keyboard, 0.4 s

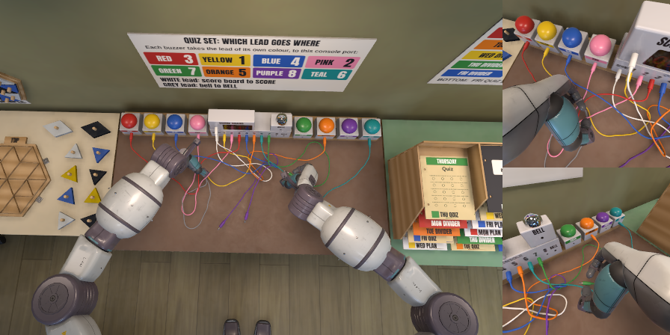R 153 1130 218, -42 89 18, 77 25 59, 11, tips 24 36 133, 26 80 136, 9 54 93. L -179 1143 242, 53 80 -28, 57 -58 -58, 10, tips 24 -36 133, 26 -80 135, 9 -55 93. Base. Camera 1236, 1 98 22, 100 -1 0

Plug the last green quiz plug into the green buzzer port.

R> d31 f29 s18 i7 q12 l7
